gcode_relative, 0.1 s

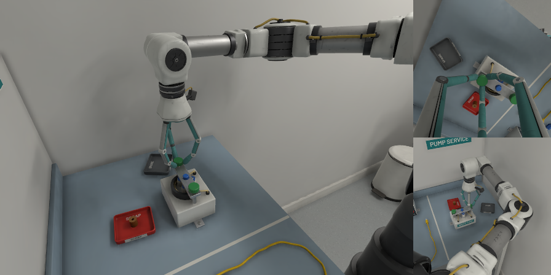R 582 31 121, 0 0 -100, -80 60 0, 22, tips 0 -17 198, 15 8 199, -15 9 199. Base. Camera 296 476 550, 34 -76 -56, -91 -41 0

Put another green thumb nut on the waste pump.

G91 G1 X0.1 Y0.0 Z0.6 A0.0 B0.0 C-11.4 S6.7
